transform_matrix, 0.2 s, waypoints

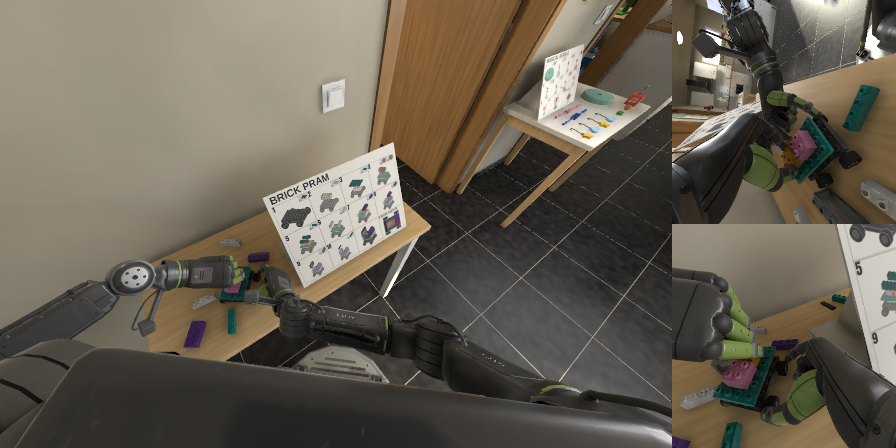R 309 267 790, -2 74 -68, 100 2 0, 54, tips 19 -1 124, 15 93 125, 6 44 73, -10 41 65, -22 40 59. L 316 318 845, 53 2 -85, -6 100 -1, 14, tips 16 -26 124, 15 -66 126, 7 -45 63, -10 -43 56, -22 -41 51. Base. Camera 93 10 1424, 59 6 -80, 11 -99 0
right matrix: -0.016 1.000 -0.018 0.309 0.675 0.024 0.738 0.267 0.738 -0.001 -0.675 0.790; gripper: 0.054; thumb: 0.019 -0.001 0.124; index: 0.015 0.093 0.125; middle: 0.006 0.044 0.073; ring: -0.010 0.041 0.065; little: -0.022 0.040 0.059
left matrix: -0.847 -0.058 0.529 0.316 -0.052 0.998 0.025 0.318 -0.530 -0.007 -0.848 0.845; gripper: 0.014; thumb: 0.016 -0.026 0.124; index: 0.015 -0.066 0.126; middle: 0.007 -0.045 0.063; ring: -0.010 -0.043 0.056; little: -0.022 -0.041 0.051
base: 0.000 0.000 0.000

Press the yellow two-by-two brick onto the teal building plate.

right matrix: -0.017 1.000 -0.017 0.309 0.677 0.024 0.735 0.268 0.735 0.001 -0.678 0.788; gripper: 0.050; thumb: 0.015 0.003 0.124; index: 0.015 0.091 0.125; middle: 0.006 0.044 0.072; ring: -0.010 0.041 0.064; little: -0.021 0.040 0.059
left matrix: -0.848 -0.056 0.528 0.316 -0.051 0.998 0.024 0.312 -0.528 -0.007 -0.849 0.844; gripper: 0.000; thumb: 0.019 -0.056 0.113; index: 0.020 -0.036 0.113; middle: 0.007 -0.045 0.062; ring: -0.010 -0.044 0.056; little: -0.021 -0.041 0.052
